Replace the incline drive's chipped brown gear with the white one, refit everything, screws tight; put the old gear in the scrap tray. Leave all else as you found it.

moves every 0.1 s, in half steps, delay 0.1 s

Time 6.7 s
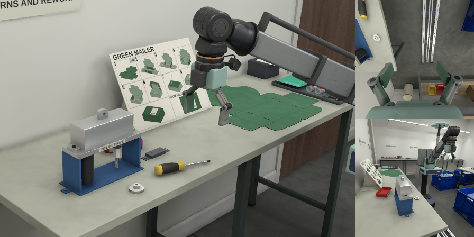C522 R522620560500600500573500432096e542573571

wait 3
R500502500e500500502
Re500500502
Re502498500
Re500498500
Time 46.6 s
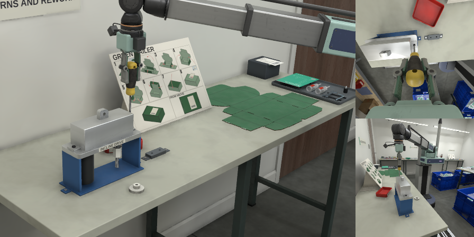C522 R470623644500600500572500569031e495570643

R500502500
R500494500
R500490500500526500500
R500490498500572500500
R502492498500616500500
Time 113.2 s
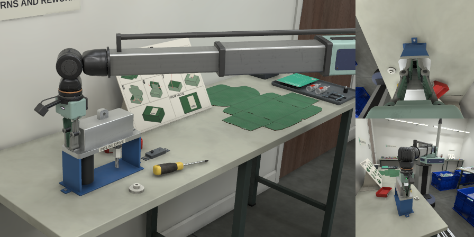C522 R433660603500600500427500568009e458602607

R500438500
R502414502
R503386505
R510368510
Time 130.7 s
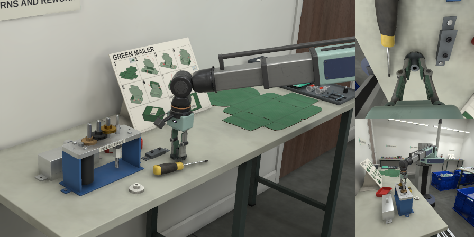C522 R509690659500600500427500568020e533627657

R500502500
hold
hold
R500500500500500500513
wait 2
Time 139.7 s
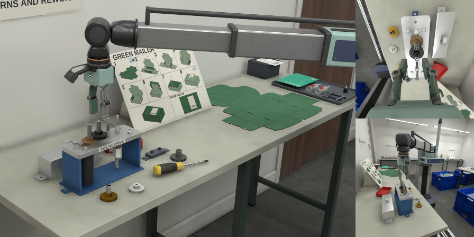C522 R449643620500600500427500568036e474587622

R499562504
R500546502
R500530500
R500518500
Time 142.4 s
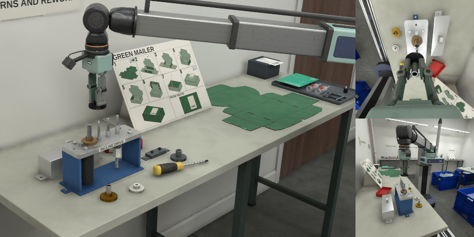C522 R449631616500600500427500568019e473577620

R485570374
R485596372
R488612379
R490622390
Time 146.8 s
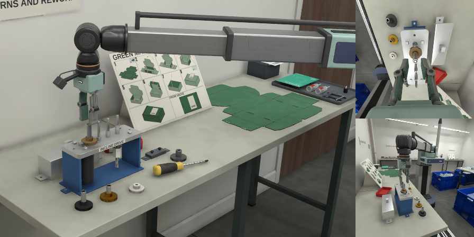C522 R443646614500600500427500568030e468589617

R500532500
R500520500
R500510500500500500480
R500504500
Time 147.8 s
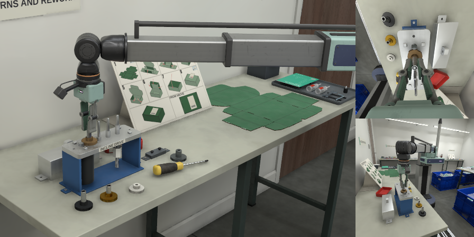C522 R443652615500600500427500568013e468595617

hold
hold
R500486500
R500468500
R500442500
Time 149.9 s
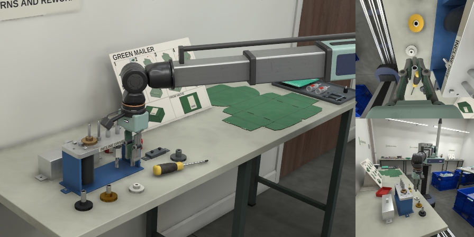C522 R476670606500600500427500568013e501611610

hold
hold
hold
hold
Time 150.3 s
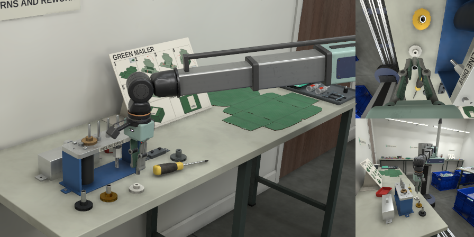C522 R479675605500600500427500568013e504615609

R498514500
R496528499
R496540499
R496544499
R498536500
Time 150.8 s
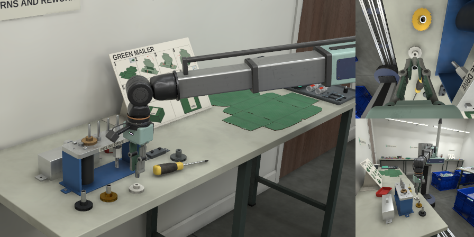C522 R479678605500600500427500568013e503618609

R498528500
hold
hold
hold
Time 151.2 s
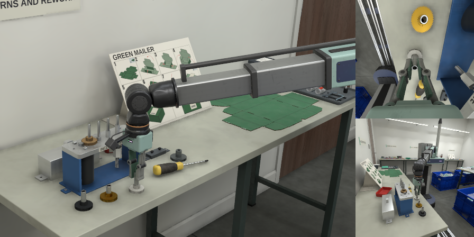C522 R478683605500600500427500568013e503623609

hold
R500502500500500500515
hold
hold
R500500500
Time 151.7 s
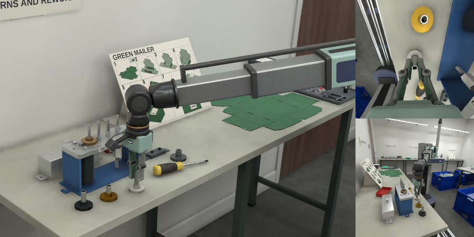C522 R478684605500600500427500568019e503623609

R500496500
R500484500
R500468500
R500442500
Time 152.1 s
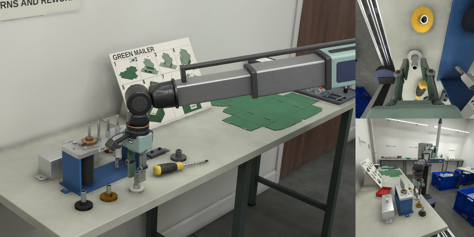C522 R478683605500600500427500568028e503623609

R498416502500500500508
R489388504
R476368507
R450358514
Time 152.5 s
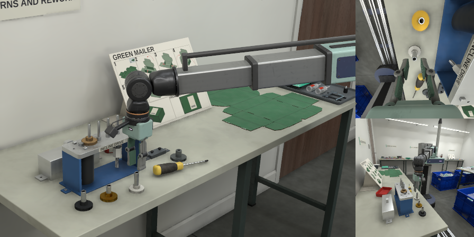C522 R478672605500600500427500568029e502612609

R427358520
R401370527
R383384531
R375412534
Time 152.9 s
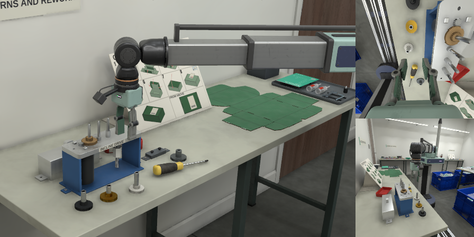C522 R468649608500600500427500568036e493592612

R377442534
R399496526
R427542520
R459578512
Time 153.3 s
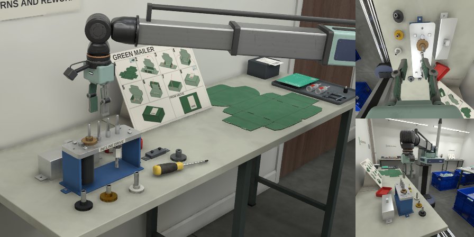C522 R449638613500600500427500568036e473582616

R480588506
R493584503
R498572500
R500556500
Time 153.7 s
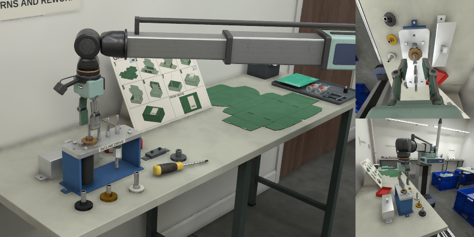C522 R443650615500600500427500568036e468594617

R500540500
R500522500
R500512500500500500480
R500506500
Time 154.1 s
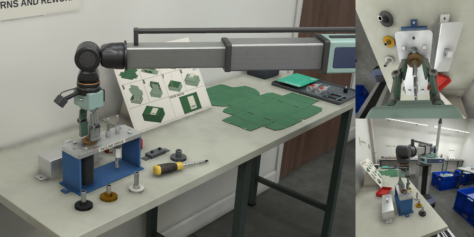C522 R443658615500600500427500568036e468601617

hold
hold
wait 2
R500486500
R500466500
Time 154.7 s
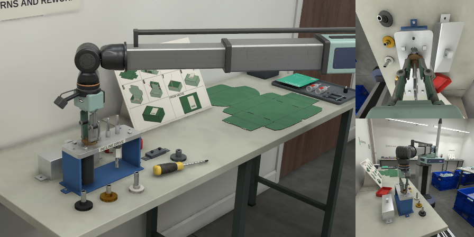C522 R443659615500600500427500568019e468601617

R500434500
R502408500
R501378504
R504364511
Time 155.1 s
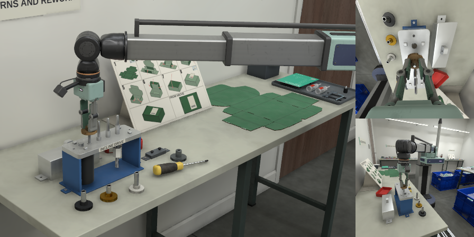C522 R443648615500600500427500568019e468594617

R509382537
R517424567
R524486603
R529538628
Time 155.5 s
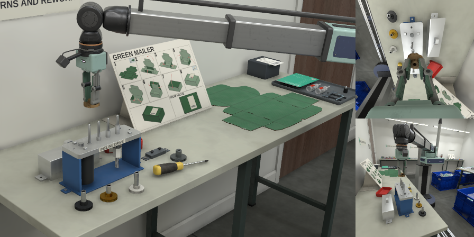C522 R445631621500600500427500568019e469577621

R532576641
R534596644
R536604644
R536606644
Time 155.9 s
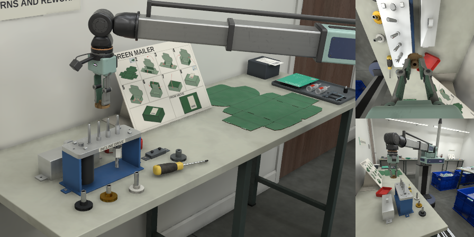C522 R450642643500600499427501568019e474585641

R536608644
R535608640
R531606629
R526600611
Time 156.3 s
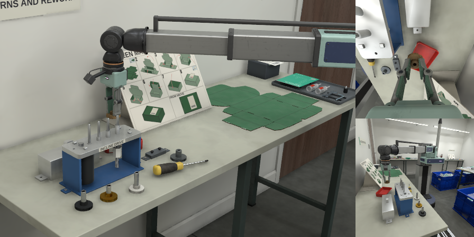C522 R456660666500600499427501568019e480600661

R520584582
R514566552
R507540526
hold
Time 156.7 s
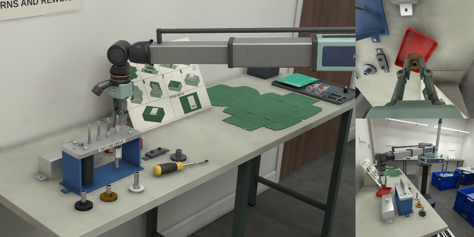C522 R459673679500600500427500568019e483613675

hold
hold
hold
R498516498
R498532498
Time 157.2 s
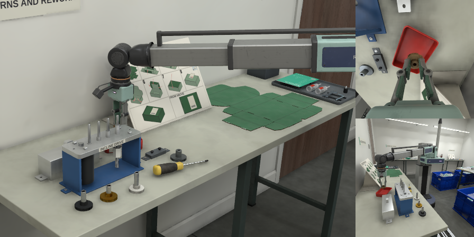C522 R459675680500600500427500568019e484615676

R500552498
R500560500
R500558500
R500552500
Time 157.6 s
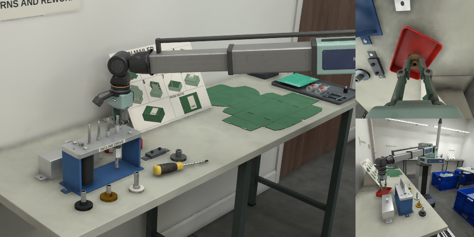C522 R459683680500600500427500568019e483621676

R500538500
R500530500
hold
R500508500
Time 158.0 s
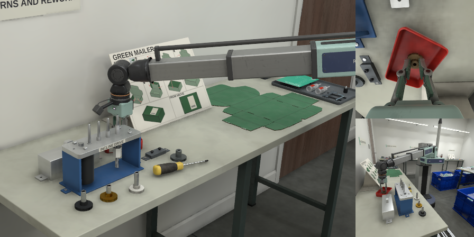C522 R459689680500600500427500568019e483628676

hold
hold
R500502500500500500514
hold
hold
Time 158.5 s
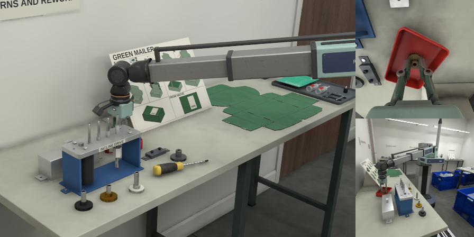C522 R459689680500600500427500568020e483628676

hold
R500490500
R500476500
R500452500
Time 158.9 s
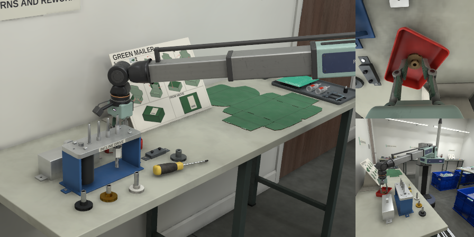C522 R459690680500600500427500568034e483629676

R500426500
R500398500500500500503
R500370500
R504350493
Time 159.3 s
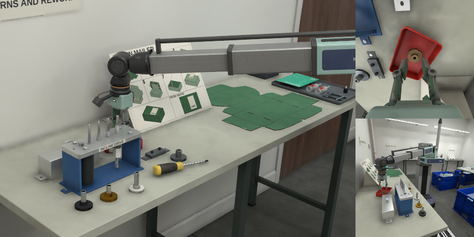C522 R459680680500600500427500568034e483619676

R506340481
R514352452
R522376413
R534412374
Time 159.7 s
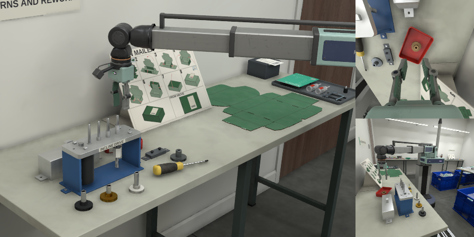C522 R460655677500600500427500568036e484598673

R539446347
R544472335
R545488331
R545494330
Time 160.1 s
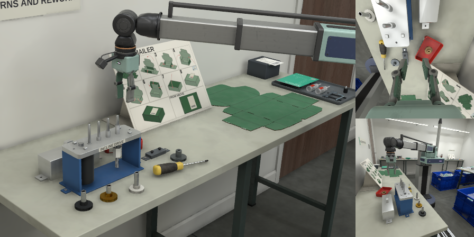C522 R465643655500600500427500568036e490587654

R545498330
R545508331
R544528333
R538560353
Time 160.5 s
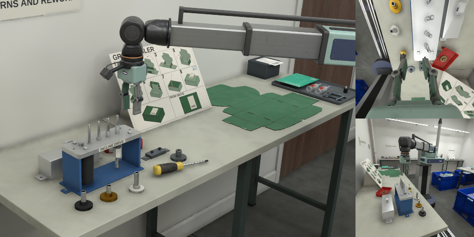C522 R473643628500600500427500568036e497587629

R532598384
R521624425
R510636461
R504622482
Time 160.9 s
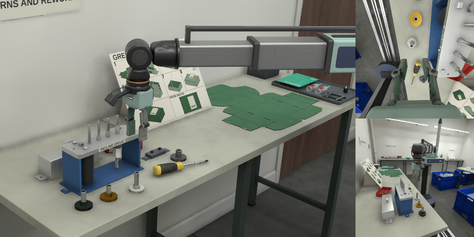C522 R478656607500600500427500568036e503598611

R501596496
R502562500
R502532500
hold
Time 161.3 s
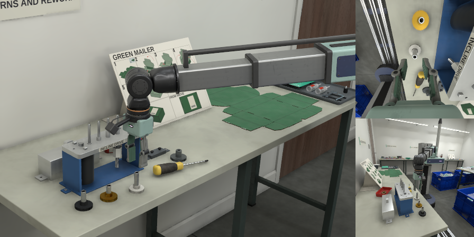C522 R479673605500600500427500568036e503613609

R500504500
hold
hold
R498516500
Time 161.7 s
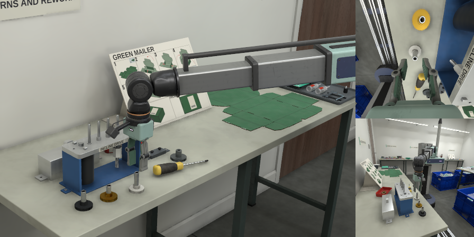C522 R479675605500600500427500568036e503615609

R498534500
R498554500
R500564500
R500562500
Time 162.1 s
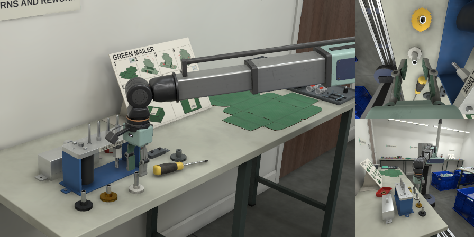C522 R478680605500600500427500568036e503618609

R500556500
R500544500
R500530500
R500518500
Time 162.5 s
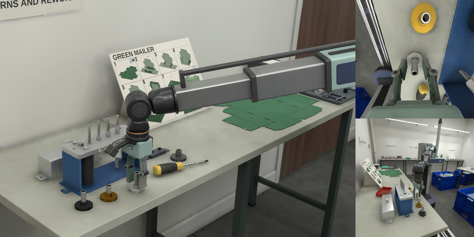C522 R478689605500600500427500568037e503627609

R500510500
R500506500
hold
R500502500500500500480
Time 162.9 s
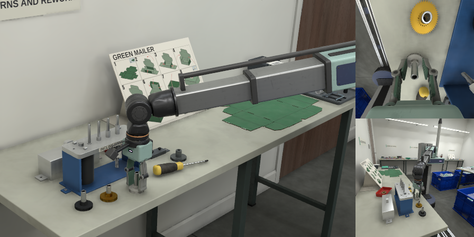C522 R478691605500600500427500568036e502629609

R500500500
hold
hold
hold
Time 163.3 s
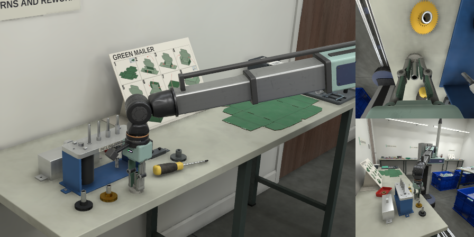C522 R478691605500600500427500568018e502629609

hold
hold
hold
R500500500500500500508
hold
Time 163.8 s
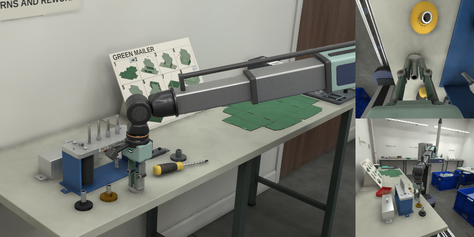C522 R478691605500600500427500568018e502629609

hold
hold
R500500500500480500500
R500500500500442500500
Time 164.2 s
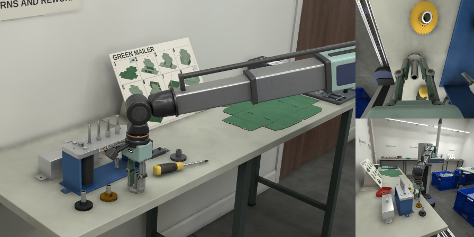C522 R478691605500600500427500568026e502629609

R500500500500424500500
R500500500500436500500
R500500500500462500500
hold
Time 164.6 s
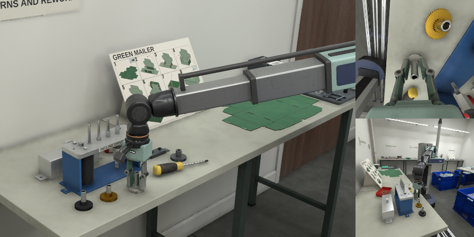C522 R478691605500600500408500539026e502629609

hold
hold
R500500500500500500490
hold
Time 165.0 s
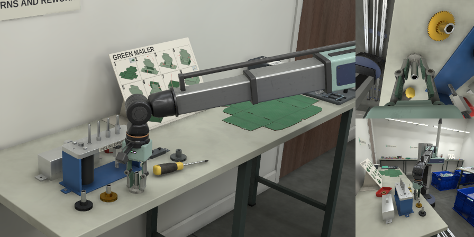C522 R478691605500600500406500535026e502629609

hold
hold
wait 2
R500484500
R500466500500502500500
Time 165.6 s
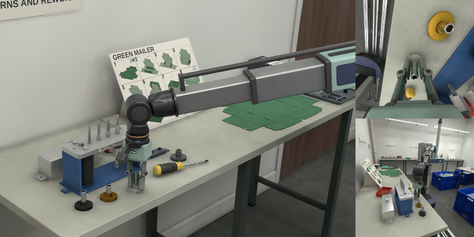C522 R478691605500600500406500535019e502629609

R500438500500506500500
R500414500500510500500
R500384500500516500500
R498362502500518500500
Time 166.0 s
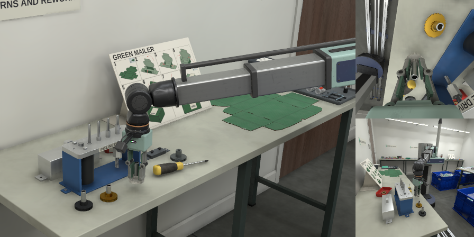C522 R478681605500600500407500538019e503622609

R483346505500520500500
R461344510500520500500
R431356519500520500500
R405376526500520500500
